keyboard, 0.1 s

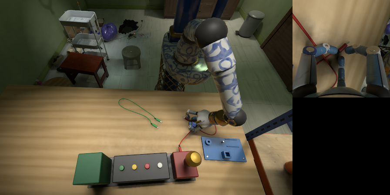R 235 700 309, -43 84 32, 19 -27 95, 22, tips 0 -19 133, 16 9 132, -17 10 133. Base. Camera 1516, -1 84 55, 100 1 0

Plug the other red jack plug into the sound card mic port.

> a1 f4
